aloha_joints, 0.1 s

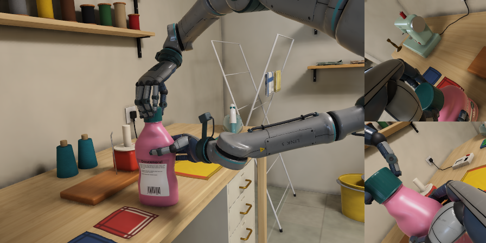R joints 60 -17 93 48 -43 51 -12, 642 308 157, 50 85 -16, 86 -51 -1, 60, tips 14 11 123, 21 85 123, 4 86 123, -13 85 119, -28 81 107. L joints 120 2 5 44 -4 -111 150, 647 314 255, -1 0 -100, 32 -95 0, 41, tips 16 -20 122, 21 -77 123, 3 -75 123, -12 -71 120, -27 -72 108. Torso joints 791. Camera -103 566 369, 90 -40 -18, -42 -91 -6
[2.093, 0.043, 0.090, 0.773, -0.070, -1.933, 2.621, 0.44, 0.016, -0.020, 0.122, 0.021, -0.077, 0.123, 0.003, -0.075, 0.123, -0.012, -0.071, 0.120, -0.027, -0.072, 0.108, 1.040, -0.297, 1.626, 0.834, -0.750, 0.895, -0.210, 0.64, 0.014, 0.011, 0.123, 0.021, 0.085, 0.123, 0.004, 0.086, 0.123, -0.013, 0.085, 0.119, -0.028, 0.081, 0.107, 0.791]

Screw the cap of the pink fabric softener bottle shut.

[2.243, 0.090, 0.141, 1.046, -0.349, -1.634, 2.385, 0.28, 0.020, -0.056, 0.107, 0.021, -0.052, 0.118, 0.004, -0.060, 0.119, -0.012, -0.069, 0.120, -0.027, -0.071, 0.108, 1.040, -0.302, 1.625, 0.827, -0.753, 0.895, -0.208, 0.48, 0.014, 0.048, 0.112, 0.021, 0.062, 0.121, 0.004, 0.070, 0.120, -0.012, 0.077, 0.119, -0.028, 0.081, 0.107, 0.790]
